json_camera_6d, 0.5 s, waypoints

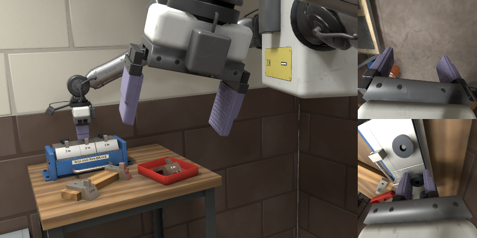R -332 57 1193, 5 98 18, -35 -15 92, 27. L -2 -6 366, -24 91 33, 93 12 34, 94. Base. Camera 371, -5 -98 -18
{"right": {"position": [-0.332, 0.057, 1.193], "rotation": [-0.936, 0.108, -0.334, -0.348, -0.154, 0.925], "gripper": 0.027}, "left": {"position": [-0.002, -0.006, 0.366], "rotation": [-0.266, -0.387, 0.883, 0.934, 0.122, 0.335], "gripper": 0.094}, "base": [0.000, 0.000, 0.000]}

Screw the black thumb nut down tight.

{"right": {"position": [-0.330, 0.057, 1.193], "rotation": [-0.751, -0.078, 0.656, 0.658, -0.163, 0.735], "gripper": 0.023}, "left": {"position": [-0.002, -0.005, 0.366], "rotation": [-0.267, -0.387, 0.883, 0.934, 0.121, 0.335], "gripper": 0.094}, "base": [0.000, 0.000, 0.000]}
